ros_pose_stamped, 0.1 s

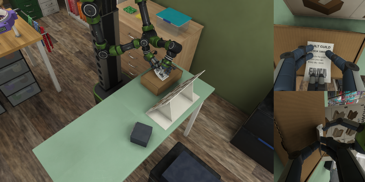R 510 23 125, 86 -1 -50, 50 -1 86, 0, tips 0 -6 145, 12 6 146, -12 6 146. L 588 22 116, 0 2 -100, -2 -100 -2, 29, tips 0 24 145, 12 -23 147, -12 -23 146. Base. Camera 1198 -904 1204, -45 46 -77, 69 72 2
right_pose: {position: {x: 0.5102, y: 0.0230, z: 0.1246}, orientation: {x: 0.617, y: 0.608, z: 0.350, w: 0.356}}
right_gripper: {position: 0.0000}
right_thumb: {thumb_x: 0.0000, thumb_y: -0.0056, thumb_z: 0.1445}
right_index: {index_x: 0.0115, index_y: 0.0064, index_z: 0.1462}
right_middle: {middle_x: -0.0115, middle_y: 0.0060, middle_z: 0.1464}
left_pose: {position: {x: 0.5882, y: 0.0220, z: 0.1163}, orientation: {x: -1.000, y: 0.009, z: -0.001, w: 0.010}}
left_gripper: {position: 0.0295}
left_thumb: {thumb_x: 0.0000, thumb_y: 0.0239, thumb_z: 0.1454}
left_index: {index_x: 0.0115, index_y: -0.0227, index_z: 0.1466}
left_middle: {middle_x: -0.0115, middle_y: -0.0227, middle_z: 0.1464}
base: {forward: 0.0000, left: 0.0000, turn_left: 0.000}

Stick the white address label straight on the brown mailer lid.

right_pose: {position: {x: 0.5103, y: 0.0230, z: 0.1247}, orientation: {x: 0.617, y: 0.608, z: 0.350, w: 0.356}}
right_thumb: {thumb_x: 0.0000, thumb_y: 0.0097, thumb_z: 0.1364}
right_index: {index_x: 0.0115, index_y: -0.0074, index_z: 0.1394}
right_middle: {middle_x: -0.0115, middle_y: -0.0099, middle_z: 0.1384}
left_pose: {position: {x: 0.5883, y: 0.0223, z: 0.1145}, orientation: {x: -1.000, y: 0.009, z: -0.001, w: 0.010}}
left_gripper: {position: 0.0297}
left_thumb: {thumb_x: 0.0000, thumb_y: 0.0240, thumb_z: 0.1454}
left_index: {index_x: 0.0115, index_y: -0.0226, index_z: 0.1466}
left_middle: {middle_x: -0.0115, middle_y: -0.0221, middle_z: 0.1463}
base: {forward: 0.0000, left: -0.0002, turn_left: 0.000}
